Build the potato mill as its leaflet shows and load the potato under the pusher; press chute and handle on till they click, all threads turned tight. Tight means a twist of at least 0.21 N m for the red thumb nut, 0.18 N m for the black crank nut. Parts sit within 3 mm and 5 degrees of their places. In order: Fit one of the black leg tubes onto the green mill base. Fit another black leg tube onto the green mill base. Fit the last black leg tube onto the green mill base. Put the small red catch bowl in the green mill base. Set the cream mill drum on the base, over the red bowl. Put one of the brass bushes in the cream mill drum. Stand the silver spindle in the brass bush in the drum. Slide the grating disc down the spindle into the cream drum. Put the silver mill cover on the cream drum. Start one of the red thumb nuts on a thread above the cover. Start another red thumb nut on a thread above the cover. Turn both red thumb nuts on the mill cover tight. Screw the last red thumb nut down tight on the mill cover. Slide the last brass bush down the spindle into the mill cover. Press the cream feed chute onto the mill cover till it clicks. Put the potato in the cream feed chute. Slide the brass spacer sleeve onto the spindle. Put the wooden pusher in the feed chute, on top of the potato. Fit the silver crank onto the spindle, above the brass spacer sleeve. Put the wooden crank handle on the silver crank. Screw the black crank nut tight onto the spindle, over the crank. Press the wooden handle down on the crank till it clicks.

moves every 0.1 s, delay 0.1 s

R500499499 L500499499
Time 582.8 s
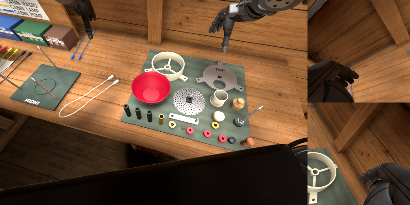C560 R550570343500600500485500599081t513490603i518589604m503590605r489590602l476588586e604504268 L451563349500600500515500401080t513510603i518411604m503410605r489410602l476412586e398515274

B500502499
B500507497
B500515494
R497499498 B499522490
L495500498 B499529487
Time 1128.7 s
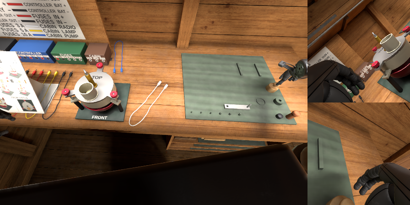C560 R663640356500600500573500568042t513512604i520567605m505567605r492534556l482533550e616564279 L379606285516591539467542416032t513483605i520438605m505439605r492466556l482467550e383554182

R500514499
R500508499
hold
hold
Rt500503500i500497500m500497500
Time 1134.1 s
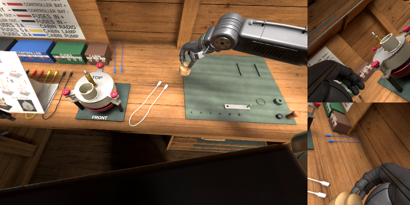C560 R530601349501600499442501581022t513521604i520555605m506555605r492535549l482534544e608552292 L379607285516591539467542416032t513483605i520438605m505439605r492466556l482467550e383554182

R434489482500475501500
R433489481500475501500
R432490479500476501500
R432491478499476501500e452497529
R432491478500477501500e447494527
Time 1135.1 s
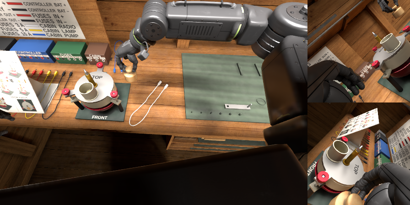C560 R470593333501600498403502524022t513521604i520555605m506555605r492535549l482534544e564548317 L379606285516591539467542416032t513483605i520438605m505439605r492466556l482467550e384554182

R431495480500485501500e433502504
R432497482500487501500e431500499
R437500484501491501500
R445504487501495501500
R459507491
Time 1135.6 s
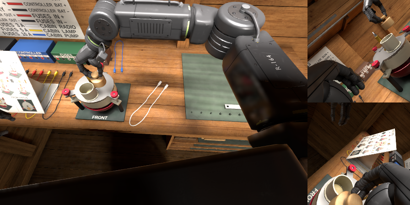C560 R445592326502600498400502506022t513521604i520555605m506555605r492535549l482534544e541549318 L380607285516591539467542416032t513483605i520438605m505439605r492466556l482467550e384554182

R473509495
R486507498
hold
hold
hold
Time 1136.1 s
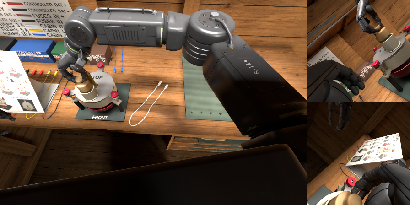C560 R432595324501600498400501504022t513521604i520555605m506555605r492535549l482534544e529551315 L380606285516591539467542416032t513483605i520438605m505439605r492466556l482467550e384554182

hold
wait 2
R503499499
hold
R503499499
hold
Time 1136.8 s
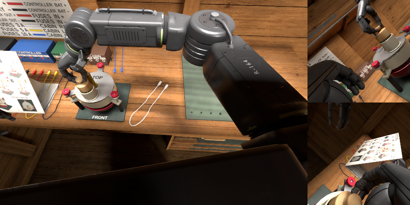C560 R433595324501600498400501504022t513521604i520555605m506555605r492535549l482534544e530552316 L380606285516591539467542416032t513483605i520438605m505439605r492466556l482467550e384554182

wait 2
R501500499
hold
R501501499
R501502499
R501504499
R501505499
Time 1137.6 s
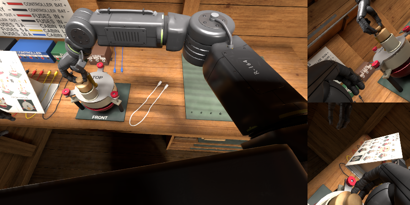C560 R433596324501600498400501504022t513521604i520555605m506555605r492535549l482534544e530552315 L380607285516591539467542416032t513483605i520438605m505439605r492466556l482467550e384554182

R501506499
R501505499
R502504499
hold
R502500499
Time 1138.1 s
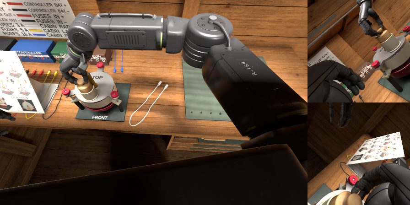C560 R433599324501600499400501504022t513521604i520555605m506555605r492535549l482534544e530553315 L380607285516591539467542416032t513483605i520438605m505439605r492466556l482467550e384554182

hold
hold
R501504499499500501500
R502510500
R502513500499500501500
R502513500
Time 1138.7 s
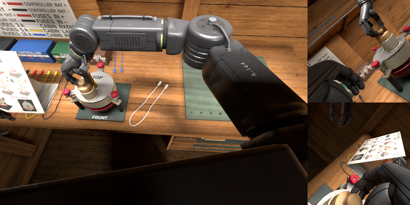C560 R433600324500600498400501504022t513521604i520555605m506555605r492535549l482534544e530555316 L380607285516591539467542416032t513483605i520438605m505439605r492466556l482467550e384554182

R501512499
R501511499
R501507499
hold
hold
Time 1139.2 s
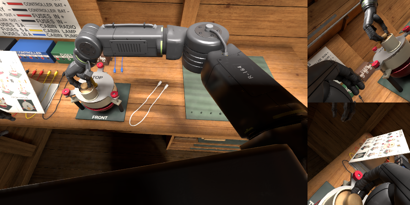C560 R433605324500600497400500504022t513521604i520555605m506555605r492535549l482534544e530558315 L380607285516591539467542416032t513483605i520438605m505439605r492466556l482467550e384554182

hold
hold
Rt500504499i500498499m500498499
Rt500501500i500499500m500499500
Rt500499500i500501500m500501500
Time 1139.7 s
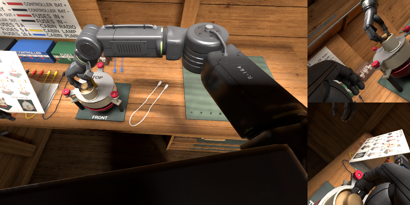C560 R433606324500600497400500504023t513520605i520555605m506556605r492535549l482534544e530558315 L380607285516591539467542416032t513483605i520438605m505439605r492466556l482467550e384554182

Rt500499500i500502500m500502500
Rt500498500i500503500m500503500
Rt500497500i500503500m500503500
Rt500492500i500509500m500509500r500499502l500500501
Rt500494500r500498503l500500503
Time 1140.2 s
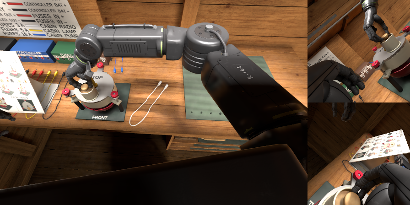C560 R433606324500600497400500504029t513517605i520559606m506559605r492535549l482534544e530558315 L380607285516591539467542416032t513483605i520438605m505439605r492466556l482467550e384554182

Rr500498503l500499502
Rr500498503l500500501
Rr500500502l500500501
Rr500500502
R501495499l500500502
R501485499r500500502e500491500
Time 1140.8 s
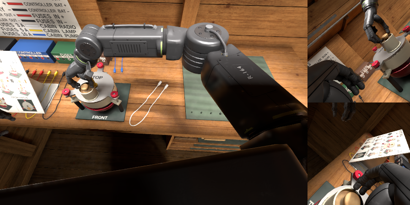C560 R433606324500600497400500504042t513512605i520566605m506566605r492533553l482534547e530558315 L380607285516591539467542416032t513483605i520438605m505439605r492466556l482467550e384554182

R502478498r500501502l501499503e499485501
R502475499
R502480499l500500501
R501487499
R501494499
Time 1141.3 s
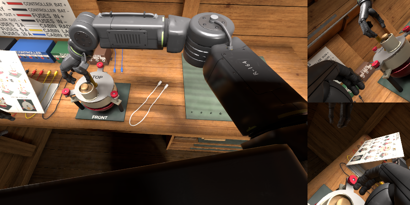C560 R433597324500600497400500504042t513512605i520566605m506566605r492534556l482533550e530552316 L380606285516591539467542416032t513483605i520438605m505439605r492466556l482467550e384553182

hold
hold
hold
L502490499t500502500i500498500m500498500
L502483499
L502481499
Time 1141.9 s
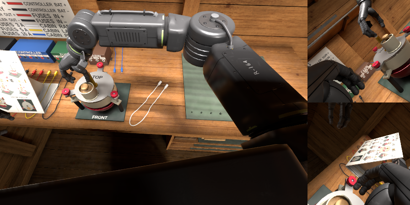C560 R433597324500600497400500504042t513512605i520566605m506566605r492534556l482533550e530552316 L380604285516591539467542416034t513484605i520437605m505437605r492466556l482467550e384553181

L501484499
L501490499
hold
hold
hold
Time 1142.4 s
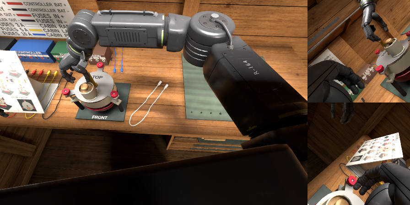C560 R433597324500600497400500504042t513512605i520566605m506566605r492534556l482533550e530552316 L380600285516591539467542416036t513485605i520436605m505437605r492466556l482467550e385551181

hold
hold
L502498499
hold
hold
L502499499
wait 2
B499497497
B498490488
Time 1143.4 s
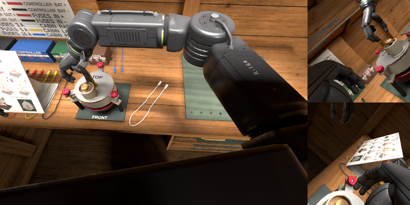C560 R433597324500600497400500504042t513512605i520566605m506566605r492534556l482533550e530552316 L380600285516591539467542416036t513485605i520436605m505437605r492466556l482467550e385551180

B496479475
B493468463
B490457452
B488449442
B486443434
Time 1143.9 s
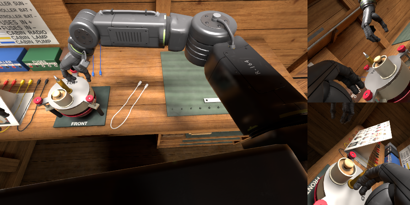C560 R434597324500600497400500504042t513512605i520566605m506566605r492534556l482533550e532552315 L381600285516591539467542416036t513485605i520436605m505437605r492466556l482467550e386551180

B484440429
B484437426
B484437426
B484438428
B485442432
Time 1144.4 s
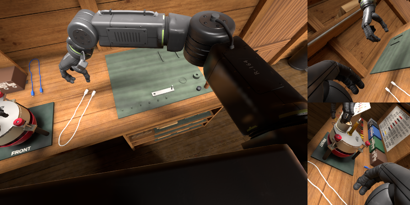C560 R433597324500600497400500504042t513512605i520566605m506566605r492534556l482533550e530552315 L380600284516591539467542416036t513485605i520436605m505437605r492466556l482467550e385551180

B487448439
R499499498500500500500 B489455448
B492464459
B495475471
B497486483
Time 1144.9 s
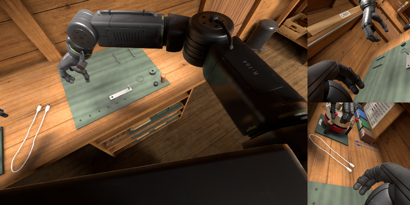C560 R432596324499600497400499504042t513512605i520566605m506566605r492534556l482533550e528552316 L379599285515591539467542416036t513485605i520436605m505437605r492466556l482467550e383551180

hold
hold
hold
hold
hold
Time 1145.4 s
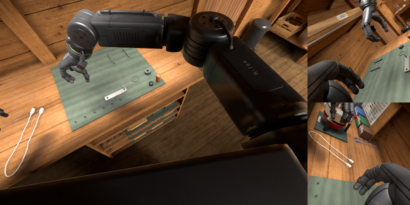C560 R433597324500600497400500504042t513512605i520566605m506566605r492534556l482533550e531552316 L380600285516591539467543416036t513485605i520436605m505437605r492466556l482467550e385551181

hold
hold
hold
R509498501 L502490501
R522497503 L508481505
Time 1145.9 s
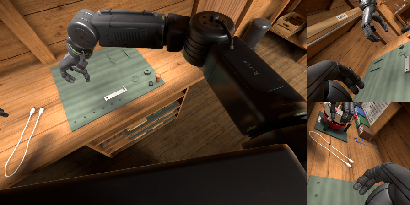C560 R433597324500600497400500504042t513512605i520566605m506566605r492534556l482533550e531552316 L380599285516591539467542416036t513485605i520436605m505437605r492466556l482467550e385551180

R540497507500502500500 L520477518499500501500
R554499510500503500500 L532480532498499501500
R563500513500505500500 L540488545497499501500
R567502514500506500500e562498503 L542495552496498501500
R568502513500507500500e564497498 L542501556496498501500
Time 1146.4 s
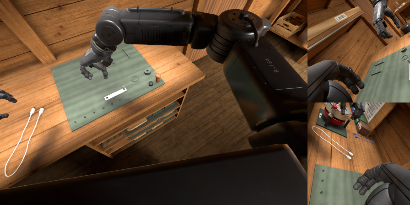C560 R453596329499600498400499509042t513512605i520566605m506566605r492534556l482533550e551552318 L391593298514592536467538414036t513485605i520436605m505437605r492466556l482467550e378542192

R568502513500507499500e563497494 L544505557496498501500
R569503513500508499500e562499490 L546507557497499501500
R569504513500508499500 L546508556497498501500
R569503513500509499500 L543507556497496501500
R569503512500509499500 L542507556496495502500
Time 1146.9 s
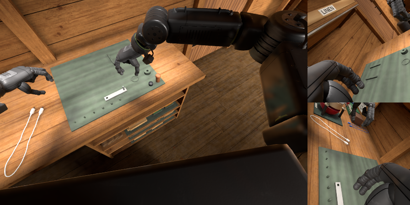C560 R481598334499600499402499520042t513512605i520566605m506566605r492534556l482533550e577552313 L409596321512595528468531411036t513485605i520436605m505437605r492466556l482467550e370550219

R569504513500509499500 L543509555495495502500
R569504513500509499500e551502471 L546511553495496502500
R570505513500510499500e549499468 L549512550494496503500
R570505513500510499500 L552513547494497503500
R569505513500510499500 L555514544494497503500
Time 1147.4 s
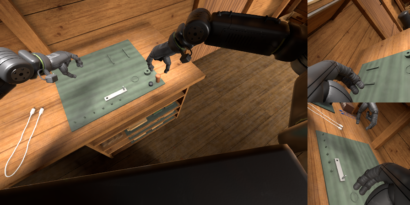C560 R510600340499600500406500534042t513512605i520566605m506566605r492534556l482533550e599553301 L428602343509597521472522407036t513485605i520436605m505437605r492466556l482467550e377576249

R568504513500509500500 L557516540494497503500
R568505513500509500500 L560518534494497503500
R568505513500508499500 L562519529494497503500
R568505513500508499500 L564521522494497503500
R567505512500507499500 L565523517495497503500
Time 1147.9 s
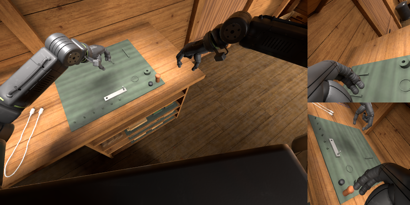C560 R538602346499600500411500545042t513512605i520566605m506566605r492534556l482533550e613554285 L452609357505599511476512404036t513485605i520436605m505437605r492466556l482467550e396586273

R567506513501507499500 L565524512495498503500
R565506512500506499500 L565526508495498503500
R560506511500505500500 L563529505495498503500e552509526
R553506510500503500500 L561533504496498502500e552509521
R540505507 L557538505496499502500
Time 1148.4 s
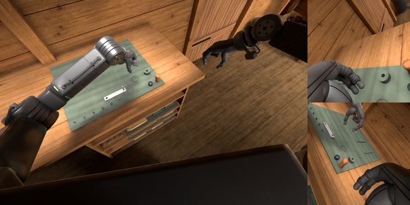C560 R562604351499600500414500552042t513512605i520566605m506566605r492534556l482533550e618555276 L476620361502600504478504402036t513485605i520436605m505437605r492466556l482467550e413590284

R527504505 L550543507497499502500
R515503502 L537547507
L524546506499499501500
L513539504
L505529502
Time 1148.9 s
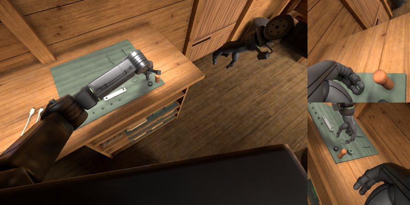C560 R571606353499600500415500552042t513512605i520566605m506566605r492534556l482533550e619555274 L494639364501600499480500402036t513485605i520436605m505437605r492466556l482467550e434595288

L501518500
hold
hold
hold
hold
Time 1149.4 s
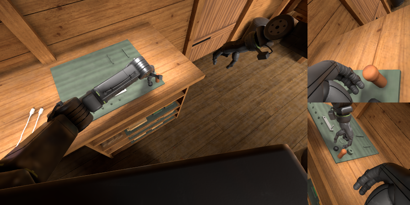C560 R572606353500600500415500552042t513512605i520566605m506566605r492534556l482533550e619555274 L494644364500600500480500402036t513485605i520436605m505437605r492466556l482467550e436597287

hold
hold
R498499499 L498499499
R497498498 L497499499
L497499499
hold
hold
R499499499
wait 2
L499503498
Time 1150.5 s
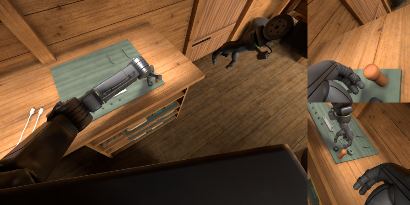C560 R571606353500600500415500552042t513512605i520566605m506566605r492534556l482533550e619555274 L494644364500600500480500402036t513485605i520436605m505437605r492466556l482467550e435597287

L500508498
L500514498
L500518498
L500518498
L499517498
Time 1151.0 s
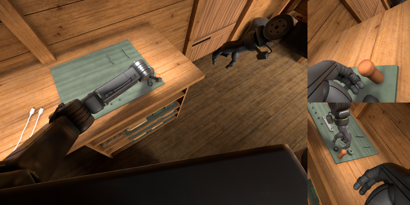C560 R571606353500600500415500552042t513512605i520566605m506566605r492534556l482533550e619555274 L494650364500600500480500402036t513485605i520436605m505437605r492466556l482467550e437599286

L499511499
hold
hold
Lt500498500i500501500m500502500
Lt500494500i500505500m500505500
Lm500505500
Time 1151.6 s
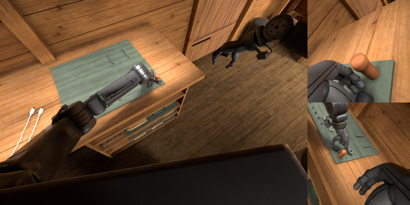C560 R571606353500600500415500552042t513512605i520566605m506566605r492534556l482533550e619555274 L494653364500600500480500402034t513484605i520437605m505438605r492466556l482467550e438599286

Lt500495500i500504500m500505500
Lt500496500i500504500m500506500
Lt500496500i500504500m500506500
Lt500496500i500504500m500506500
Lt499500500i500505500m500500499
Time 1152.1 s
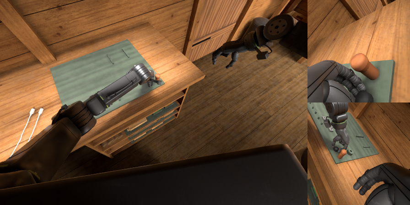C560 R571606353500600500415500552042t513512605i520566605m506566605r492534556l482533550e619555274 L494653364500600500480500402021t513478605i520444605m505445606r492466556l482467550e438599286

Lt500496499i500501500m500503499
Lt500491498i500502499m500505498r500500498l500500499
Lt501487497i499502499m500506498l501500498
L499493499i499504499r500500497
L499485499t501488497i499505499m500507498l501500498
